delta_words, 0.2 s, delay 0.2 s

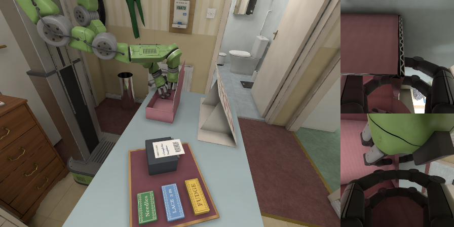R 51 453 862, 11 93 34, 19 -36 91, 0, tips 19 -6 129, 18 4 129, -18 5 130, -18 -5 130. L 22 522 879, 52 85 -12, 22 0 98, 5, tips 19 9 127, 18 -12 129, -18 -12 128, -18 10 126. Base. Camera 553, 4 61 79, 100 -6 0

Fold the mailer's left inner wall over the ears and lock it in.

R left 58 up 42 near 75 tipnear 3 ccw 2 tipright 1t500511492i500480486m500479484r500521484 L left 3 tipaway 0 close 5t500492495i500512494m500517488r500484489 B500500500
